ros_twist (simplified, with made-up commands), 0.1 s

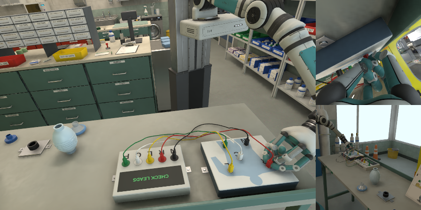R 723 -204 896, -5 -83 -56, 1 -56 83, 24, tips 0 32 89, 9 0 140, -3 -11 124, 8 -14 107, -14 1 143. Base. Camera 933 -630 1381, -79 27 -54, 38 92 -10

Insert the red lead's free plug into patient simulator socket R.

twist: {linear: {x: 0.000, y: 0.000, z: 0.000}, angular: {x: 0.00, y: 0.00, z: 0.00}}
gripper: {position: 0.029}
thumb: {thumb_x: 0.000, thumb_y: 0.000, thumb_z: 0.000}
index: {index_x: 0.032, index_y: -0.010, index_z: 0.004}
middle: {middle_x: 0.000, middle_y: 0.000, middle_z: 0.000}
ring: {ring_x: 0.000, ring_y: 0.000, ring_z: 0.000}
little: {little_x: -0.027, little_y: -0.016, little_z: 0.009}
cmd_vel: {linear: {x: 0.000, y: 0.000}, angular: {z: 0.00}}
